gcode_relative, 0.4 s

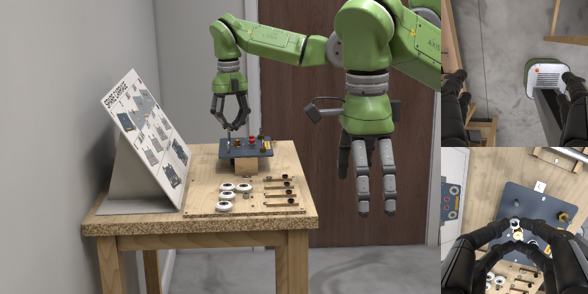R 582 -325 932, 0 0 -100, -95 -33 0, 10, tips 18 -12 147, 18 14 146, -18 6 144, -18 -6 144. L 386 363 1009, 0 0 -100, 0 -100 0, 126, tips 18 74 147, 18 -74 147, -18 -74 147, -18 74 147. Base. Camera 584 1164 1336, 2 -95 -30, -100 -1 -5

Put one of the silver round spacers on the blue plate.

T1 G91 G1 X1.6 Y-18.4 Z-1.9 A0.0 B0.0 C0.0 S0.0
